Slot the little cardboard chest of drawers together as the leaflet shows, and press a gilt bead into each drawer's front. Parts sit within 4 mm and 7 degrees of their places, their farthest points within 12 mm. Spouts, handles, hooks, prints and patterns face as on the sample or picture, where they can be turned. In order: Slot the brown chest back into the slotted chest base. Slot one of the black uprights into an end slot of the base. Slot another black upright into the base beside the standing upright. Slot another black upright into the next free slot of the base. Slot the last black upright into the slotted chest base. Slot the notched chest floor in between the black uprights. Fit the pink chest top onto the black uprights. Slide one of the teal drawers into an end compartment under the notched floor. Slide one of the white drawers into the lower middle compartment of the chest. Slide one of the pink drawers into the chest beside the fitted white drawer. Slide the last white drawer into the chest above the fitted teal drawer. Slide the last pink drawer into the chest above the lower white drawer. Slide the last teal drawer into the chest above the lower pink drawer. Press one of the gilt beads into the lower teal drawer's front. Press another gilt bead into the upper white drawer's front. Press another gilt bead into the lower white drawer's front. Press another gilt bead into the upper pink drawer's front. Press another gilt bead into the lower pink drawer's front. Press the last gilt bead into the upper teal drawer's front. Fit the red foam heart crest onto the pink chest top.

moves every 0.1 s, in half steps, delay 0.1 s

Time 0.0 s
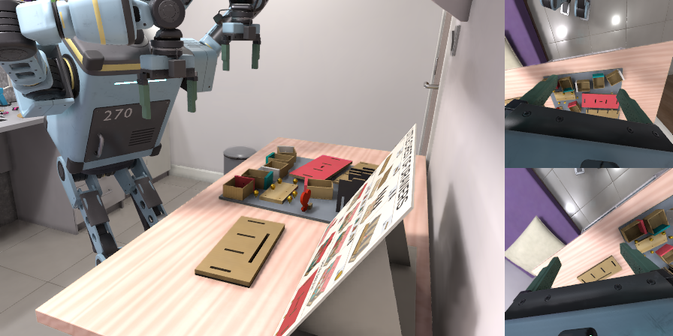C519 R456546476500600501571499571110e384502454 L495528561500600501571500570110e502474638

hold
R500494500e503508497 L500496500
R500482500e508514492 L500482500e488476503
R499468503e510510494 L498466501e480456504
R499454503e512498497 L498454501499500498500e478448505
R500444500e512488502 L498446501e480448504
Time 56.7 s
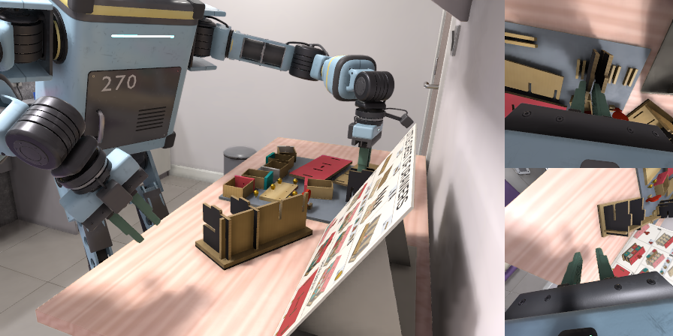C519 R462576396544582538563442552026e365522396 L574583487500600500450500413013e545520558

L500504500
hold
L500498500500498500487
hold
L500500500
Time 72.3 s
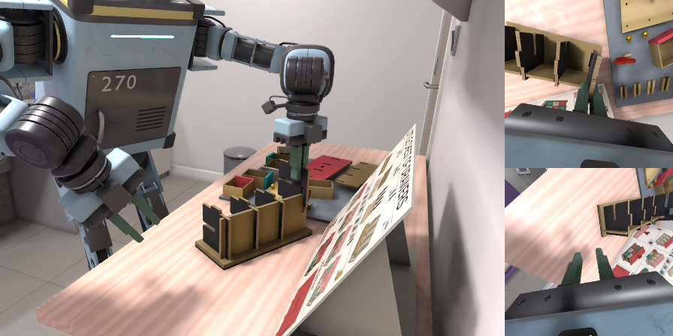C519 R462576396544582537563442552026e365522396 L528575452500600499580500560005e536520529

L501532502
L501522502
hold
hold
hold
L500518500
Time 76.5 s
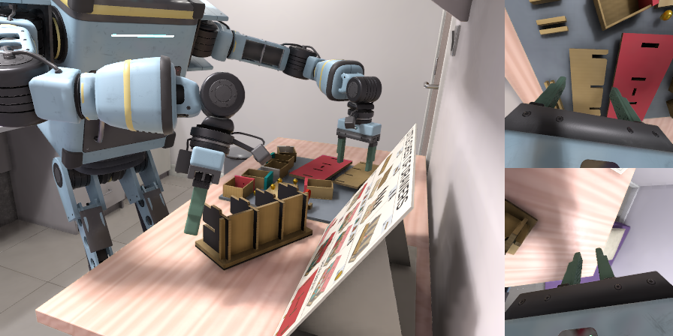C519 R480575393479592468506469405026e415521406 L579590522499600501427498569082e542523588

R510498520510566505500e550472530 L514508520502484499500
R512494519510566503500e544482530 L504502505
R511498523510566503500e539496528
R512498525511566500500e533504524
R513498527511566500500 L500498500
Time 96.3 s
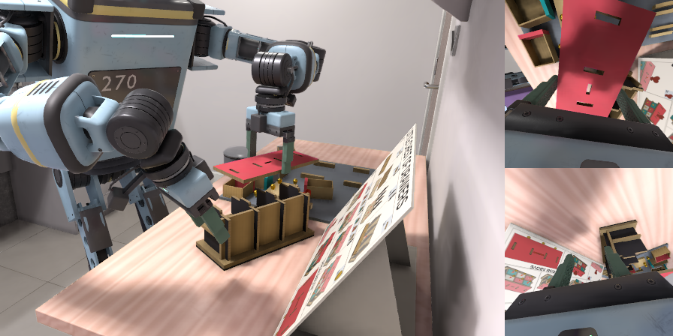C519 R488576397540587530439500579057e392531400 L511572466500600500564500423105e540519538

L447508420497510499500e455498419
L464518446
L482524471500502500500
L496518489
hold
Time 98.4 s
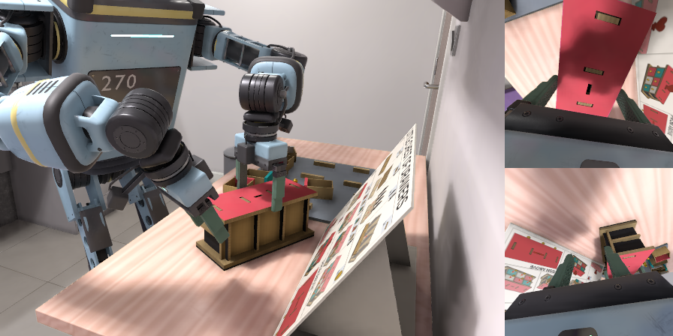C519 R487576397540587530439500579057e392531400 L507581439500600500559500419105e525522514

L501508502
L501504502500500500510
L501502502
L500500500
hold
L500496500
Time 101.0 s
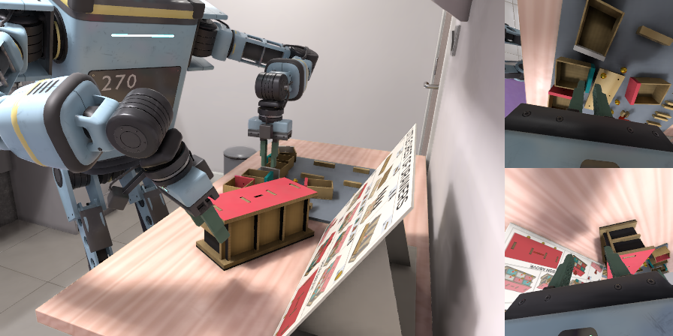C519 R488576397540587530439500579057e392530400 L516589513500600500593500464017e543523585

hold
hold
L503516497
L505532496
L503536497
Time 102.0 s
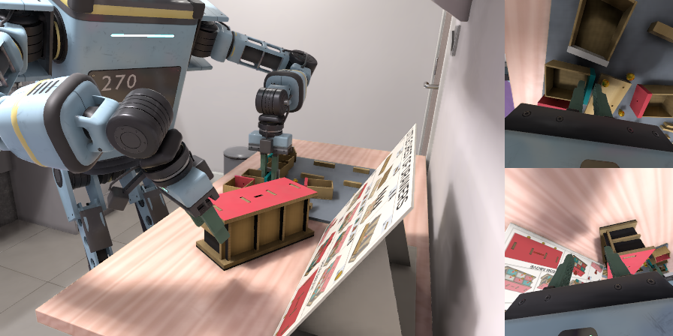C519 R488576397540587530439500579057e392530400 L516597513500600499594500465017e542527584

hold
L500500500500500500497
hold
L500500500500500500497
hold
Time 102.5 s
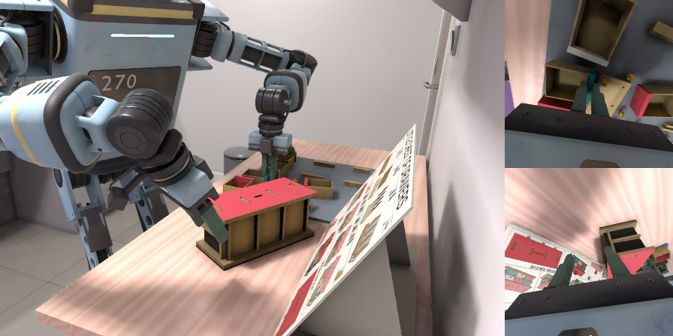C519 R488576397540587530439500579057e392530400 L516597513500600499594500465009e542527584

hold
hold
L500480500
L500456500e506476500
L499428498
L494410496500494500500
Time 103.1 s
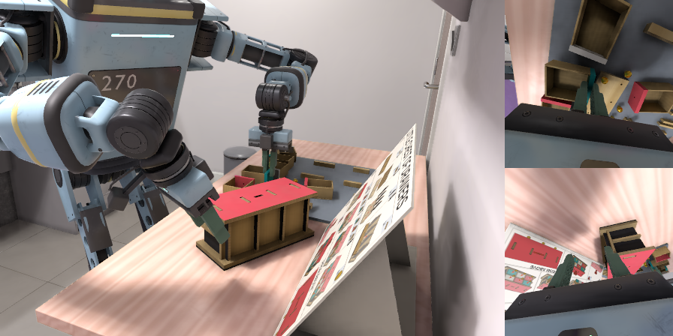C519 R488576397540587530439500579057e392531400 L516593513500600499594500465007e543525584

L481422479500472500500
L470450462503450501500
L462482453501436502500
L461504449500432500500e502518428
L457516450500432500500e497524428
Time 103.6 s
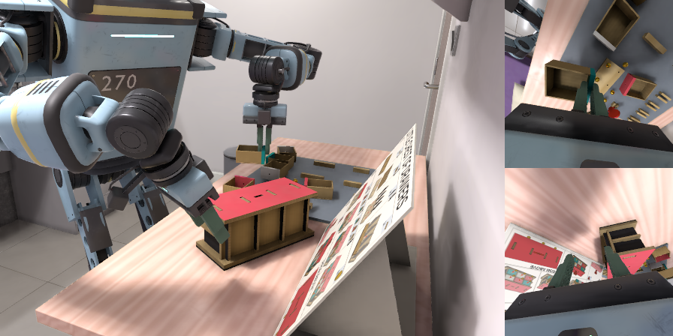C519 R488576396540587530439500579057e392531400 L511577506500600499600500496007e545522575

L459518450500432500500e494528429
L459518450498430501500e488532432
L459518450500430500500e485532435
L459518450500432500500e479530435
L457518450498432501500e476532439
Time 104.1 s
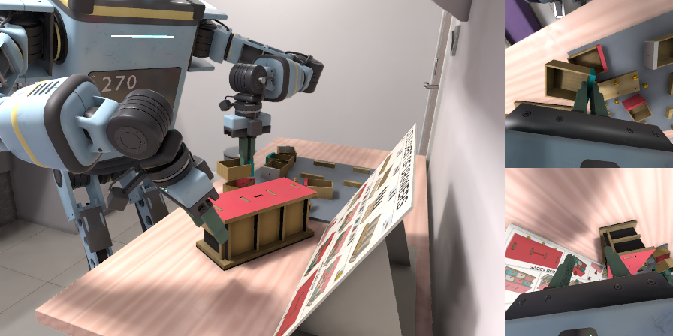C519 R488576397540587530439500579057e392531400 L500581492500600500582500557007e543529556

L459518450498430501500e475532441
L459518450498430501500
L459516450498432501500
L459518450500432500500
L459518450500432500500
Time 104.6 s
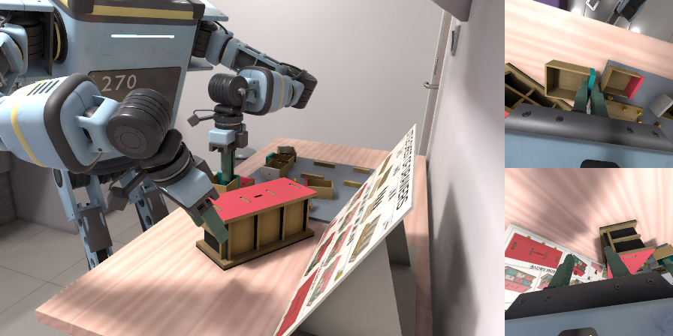C519 R488576396540587530439500579057e392531400 L488586479500600500532500595007e535538540

L459518450500432500500
L459518450498432501500e458524452
L459518450498432501500
L459520451498432501500
L465522454500438500500
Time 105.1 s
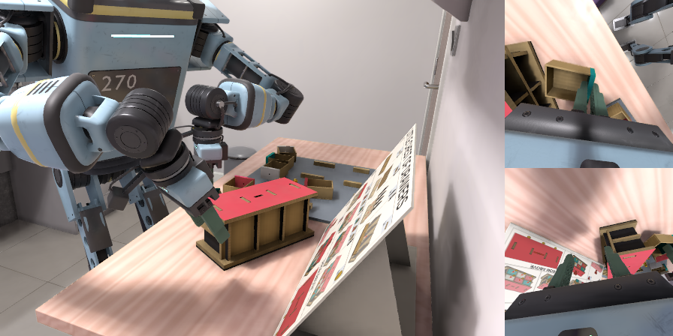C519 R488576396540587530439500579057e392531400 L477591465499600500469500595007e523546526

L485522461499460498500
L502518473499484498500
L508510486498496501500
hold
hold
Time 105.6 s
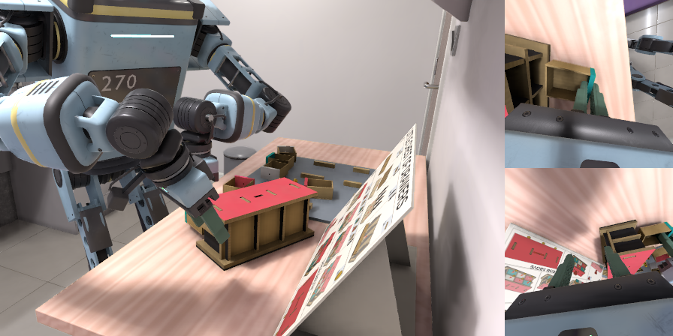C519 R488576397540587530439500579057e392531400 L473596456500600500441500581007e516550520

hold
L508502493
L515502483502502499500
L517500478
L518498476
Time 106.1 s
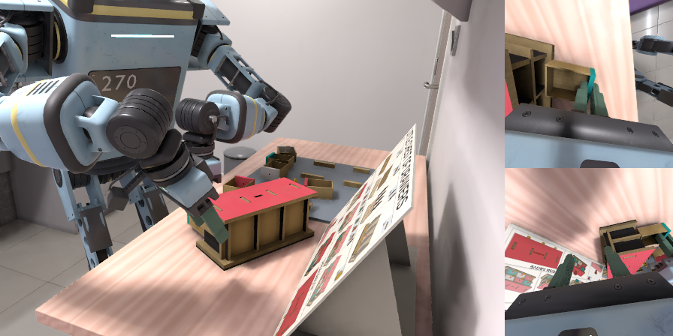C519 R488576397540587530439500579057e392531400 L475596454500600500441500581007e515549520

L523500472e501484487
L525500466
L524502467
L519500471
L511500485
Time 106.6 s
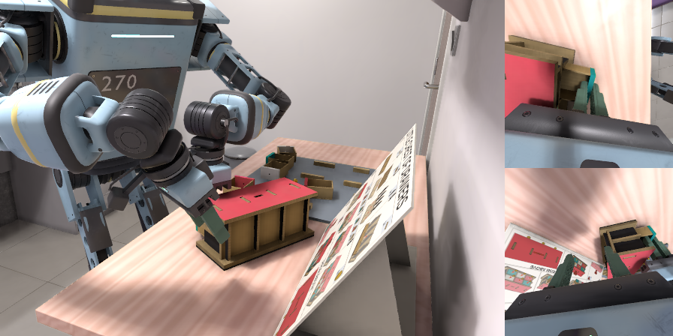C519 R488576397540587530439500579057e392531400 L481596446500600500442500581007e514546516

hold
hold
hold
L500500500500500500508
L499498503
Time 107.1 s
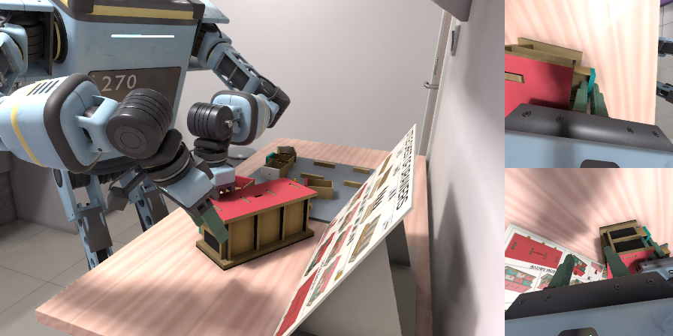C519 R488576397540587530439500579057e392531400 L482596444500600500442500581007e514545515

L497484503
L496472506497500499500
L489478515488500492500
L482494524479500485500
L479508528476500482500
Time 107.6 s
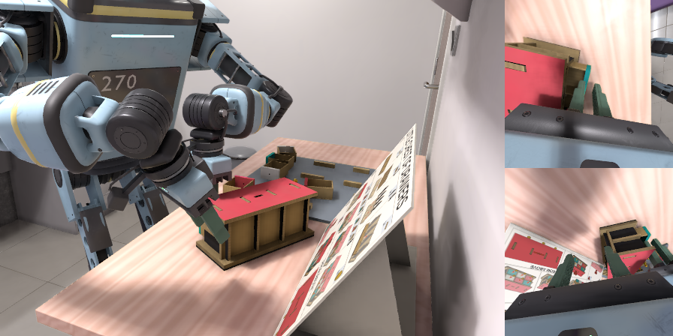C519 R488576396540587531439500579057e392531400 L480592447504600494442507581015e516545516

L483516522473500481500
L491526510473500481500
L499530498474500482500e491536527
L511524485479500485500e483540522
L519518473485500489500e480534514
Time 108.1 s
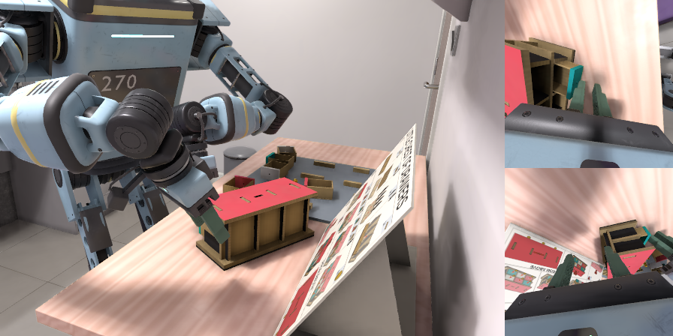C519 R488576397540587531439500579057e392531400 L478598450520593470445536576015e517552524

L522510468491500493500e481524505
L521504472e481518501
L517500478e484514498
L514500482e488510496
Le493504498
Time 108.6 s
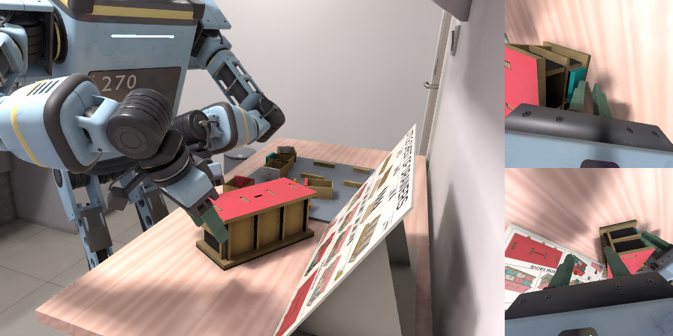C519 R488576397540587530439500579057e392531400 L483599443524591465447543573015e512558526

hold
hold
hold
L490490513e492514507
L483476528e487522516
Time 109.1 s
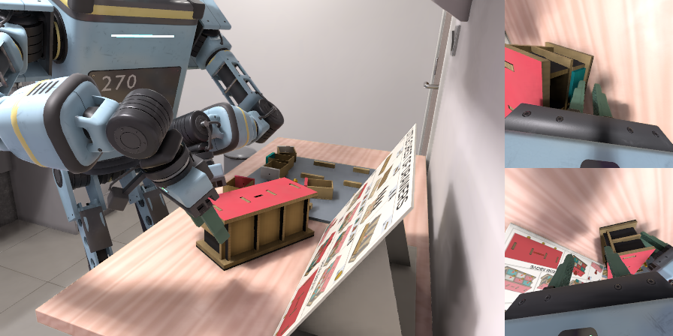C519 R488576397540587530439500579057e392531400 L484599442525590465447543573015e511559526

L490462545503508501500e505512524
L503452557506516504508e530496531
L521464569509524505500e548488550
L533480577511530506500e556484566
L539490582513534506500e558482576
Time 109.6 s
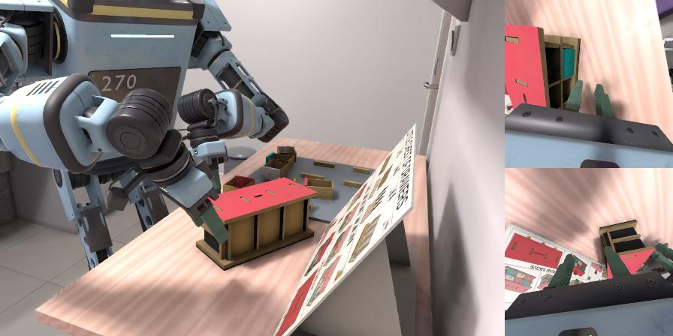C519 R488576396540587531439500579057e392531400 L484590457517592466456538582023e516561534

L539494583513534506500e555478579
L539492583514534503500
L540492585514534503500
L539494583514534503500
L539494583514534503500
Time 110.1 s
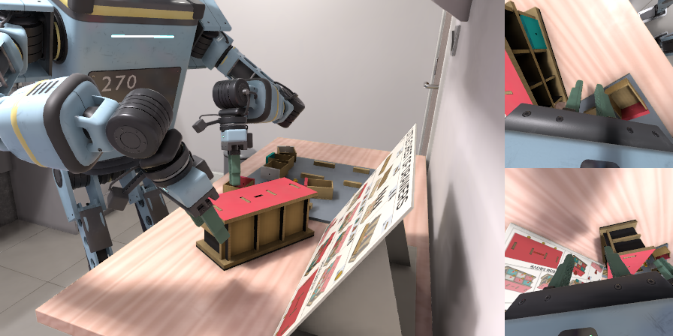C519 R488576396540587530439500579057e392531400 L495588479504596474484526595023e530554556

L540494585515534500500e532454580
L540494585515534500500
L540494585514534499500
L542494585513534499500
L542494585514534499500
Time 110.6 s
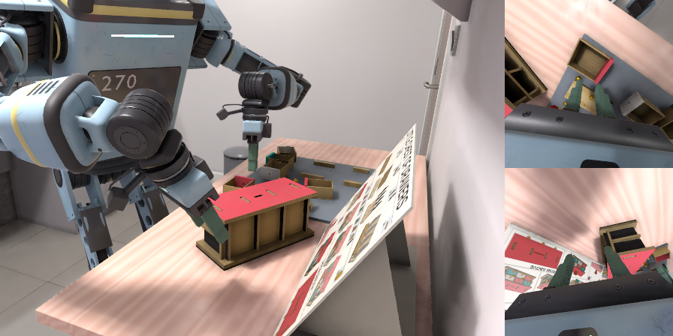C519 R488576397540587531439500579057e392531400 L506586502498599486516514598023e537543578

L542496585514534497500
L543502582513534495500
L539510577513530495500
L528520555509522496500
L516524530506512498500
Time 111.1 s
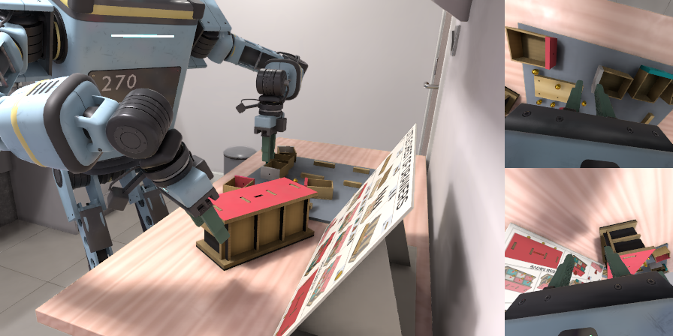C519 R488576397540587530439500579057e392531400 L516587524499600498544502590023e537531598

L507516512502506499500
hold
hold
hold
L499518498
L499534498
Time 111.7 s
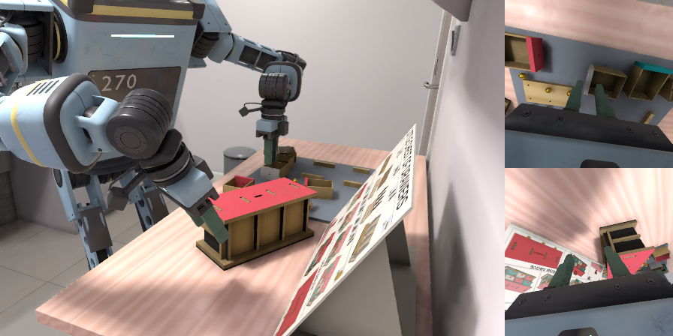C519 R488576397540587530439500579057e392531400 L518589526500600500548501588023e536529602

L500538500
L503532501
L500520500
hold
hold
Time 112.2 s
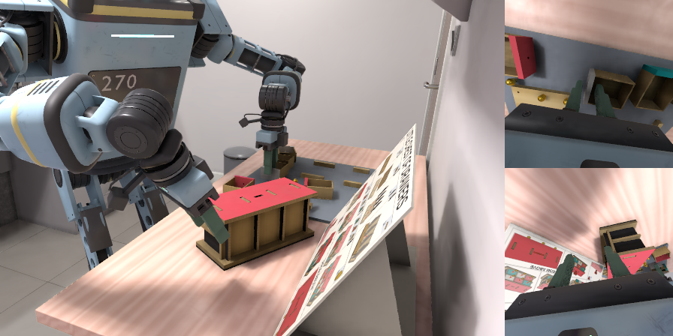C519 R488576397540587530439500579057e392531400 L518597526500600500548501588023e535532601

L500500500500500500496
hold
L500500500500500500496
hold
L500500500500500500496
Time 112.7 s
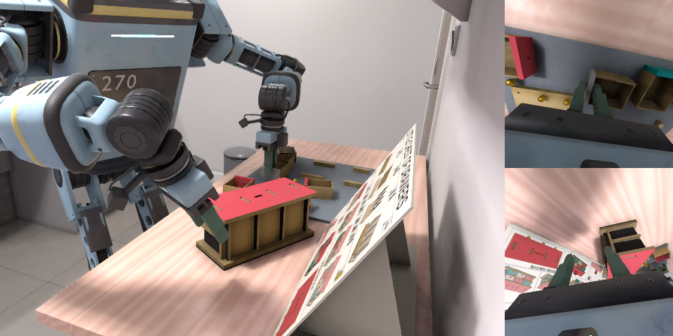C519 R488576397540587530439500579057e392531400 L518598526500600500548501588015e535532601

hold
L500500500500500500497
hold
L500500500500500500497
hold
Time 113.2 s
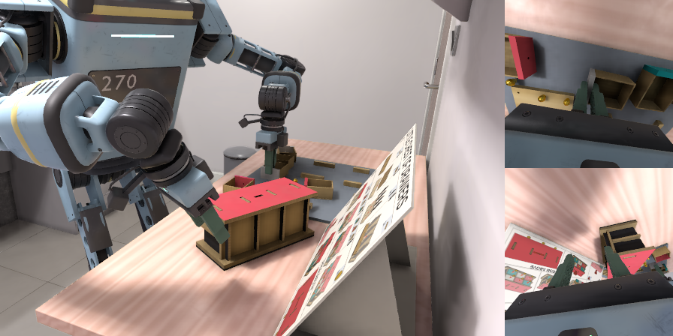C519 R488576397540587530439500579057e392531400 L518598526500600500548501588008e535532601

hold
hold
L500480500
L499458496500504500500e509482496
L491436482500518500500e515484479
L478426466500534500500e520494458
